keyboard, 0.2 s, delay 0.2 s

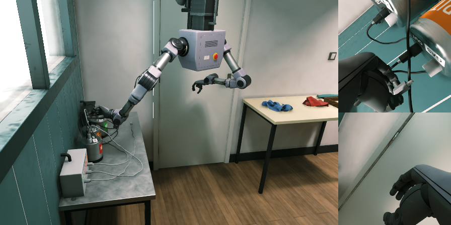R 264 677 2162, -21 95 24, -71 -32 63, 34, tips 15 22 124, 23 72 125, 5 71 125, -11 40 66, -27 37 60. L -504 648 1464, -89 2 -45, 45 0 -89, 10, tips 15 -32 124, 22 -60 125, 5 -55 125, -12 -43 56, -28 -40 51. Base. Camera 878, 1 38 92, 100 -3 0

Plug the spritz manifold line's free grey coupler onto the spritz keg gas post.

R> x1 L> f10 w1 x10
